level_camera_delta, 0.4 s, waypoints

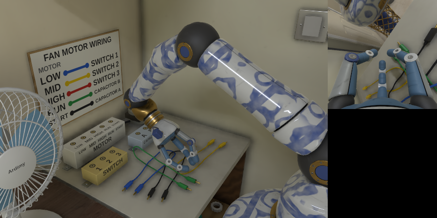R 75 519 689, 65 59 -49, -52 81 28, 26, tips 0 -21 146, 18 11 147, -18 10 146. Base. Camera 586, 0 45 89, 100 0 0

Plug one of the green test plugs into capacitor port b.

R500529500501500501501t500500500i500500500m500501500 B500500500
